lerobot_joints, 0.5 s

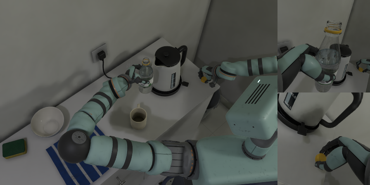R joints 93 43 -98 99 -146 53 -121, 538 -34 52, 0 0 -100, 89 45 0, 23, tips 12 21 104, 18 55 104, 3 57 105. L joints 33 118 -37 128 -37 10 -162, 446 277 258, 12 -76 -64, -99 -16 0, 51, tips 12 -8 105, 17 -72 105, 3 -71 105. Torso joints 226. Camera -175 359 1163, 51 -5 -86, -9 -100 0
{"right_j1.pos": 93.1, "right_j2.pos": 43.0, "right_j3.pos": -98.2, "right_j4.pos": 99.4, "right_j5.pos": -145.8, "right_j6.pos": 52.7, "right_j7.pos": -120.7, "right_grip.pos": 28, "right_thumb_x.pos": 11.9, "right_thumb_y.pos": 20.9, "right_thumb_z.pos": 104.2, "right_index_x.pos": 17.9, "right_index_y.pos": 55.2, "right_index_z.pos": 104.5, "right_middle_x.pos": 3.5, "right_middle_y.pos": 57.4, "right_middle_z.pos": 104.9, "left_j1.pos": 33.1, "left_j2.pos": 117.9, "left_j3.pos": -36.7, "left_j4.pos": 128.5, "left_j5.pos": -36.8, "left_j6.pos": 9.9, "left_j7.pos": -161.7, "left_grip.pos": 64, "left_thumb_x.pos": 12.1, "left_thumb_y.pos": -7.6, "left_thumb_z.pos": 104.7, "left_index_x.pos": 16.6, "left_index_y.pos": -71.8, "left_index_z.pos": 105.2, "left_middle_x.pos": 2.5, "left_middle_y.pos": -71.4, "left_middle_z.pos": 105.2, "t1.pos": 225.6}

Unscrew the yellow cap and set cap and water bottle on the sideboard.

{"right_j1.pos": 88.7, "right_j2.pos": 40.5, "right_j3.pos": -98.8, "right_j4.pos": 96.1, "right_j5.pos": -150.5, "right_j6.pos": 50.7, "right_j7.pos": -118.3, "right_grip.pos": 10, "right_thumb_x.pos": 14.8, "right_thumb_y.pos": 40.9, "right_thumb_z.pos": 98.2, "right_index_x.pos": 16.9, "right_index_y.pos": 45.1, "right_index_z.pos": 101.5, "right_middle_x.pos": 4.4, "right_middle_y.pos": 48.4, "right_middle_z.pos": 101.9, "left_j1.pos": 21.9, "left_j2.pos": 120.5, "left_j3.pos": -39.1, "left_j4.pos": 124.7, "left_j5.pos": -37.3, "left_j6.pos": -7.2, "left_j7.pos": -148.6, "left_grip.pos": 45, "left_thumb_x.pos": 14.5, "left_thumb_y.pos": -34.5, "left_thumb_z.pos": 99.4, "left_index_x.pos": 16.9, "left_index_y.pos": -54.3, "left_index_z.pos": 103.7, "left_middle_x.pos": 3.5, "left_middle_y.pos": -62.2, "left_middle_z.pos": 104.0, "t1.pos": 225.9}
